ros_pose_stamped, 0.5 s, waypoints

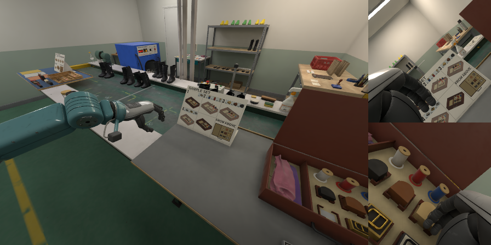R 203 -668 95, 0 0 -100, 81 -59 0, 41, tips 15 19 124, 22 74 125, 4 75 125. L 500 109 304, 31 -28 -91, -66 62 -42, 41, tips 15 -19 124, 21 -75 125, 4 -75 125. Base. Head 0 37. Camera 128 0 592, 80 0 -60, 0 -100 0
right_pose: {position: {x: 0.2028, y: -0.6677, z: 0.0951}, orientation: {x: 0.892, y: 0.452, z: 0.000, w: 0.001}}
right_gripper: {position: 0.0407}
right_thumb: {thumb_x: 0.0153, thumb_y: 0.0191, thumb_z: 0.1242}
right_index: {index_x: 0.0215, index_y: 0.0744, index_z: 0.1252}
right_middle: {middle_x: 0.0036, middle_y: 0.0751, middle_z: 0.1253}
left_pose: {position: {x: 0.5002, y: 0.1086, z: 0.3041}, orientation: {x: -0.390, y: 0.895, z: -0.196, w: 0.089}}
left_gripper: {position: 0.0413}
left_thumb: {thumb_x: 0.0153, thumb_y: -0.0188, thumb_z: 0.1241}
left_index: {index_x: 0.0210, index_y: -0.0750, index_z: 0.1253}
left_middle: {middle_x: 0.0043, middle_y: -0.0752, middle_z: 0.1252}
base: {forward: 0.0000, left: 0.0000, turn_left: 0.000}
head: {pan: 0.001, tilt: 0.649}

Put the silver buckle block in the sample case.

right_pose: {position: {x: 0.2036, y: -0.6681, z: 0.1075}, orientation: {x: 0.892, y: 0.452, z: 0.000, w: 0.000}}
right_gripper: {position: 0.0409}
right_thumb: {thumb_x: 0.0154, thumb_y: 0.0188, thumb_z: 0.1242}
right_index: {index_x: 0.0215, index_y: 0.0737, index_z: 0.1252}
right_middle: {middle_x: 0.0036, middle_y: 0.0754, middle_z: 0.1251}
left_pose: {position: {x: 0.5002, y: 0.1085, z: 0.3091}, orientation: {x: -0.390, y: 0.895, z: -0.196, w: 0.089}}
left_gripper: {position: 0.0416}
left_thumb: {thumb_x: 0.0156, thumb_y: -0.0195, thumb_z: 0.1241}
left_index: {index_x: 0.0210, index_y: -0.0745, index_z: 0.1253}
left_middle: {middle_x: 0.0044, middle_y: -0.0753, middle_z: 0.1252}
base: {forward: 0.0001, left: -0.0001, turn_left: 0.000}
head: {pan: 0.003, tilt: 0.648}
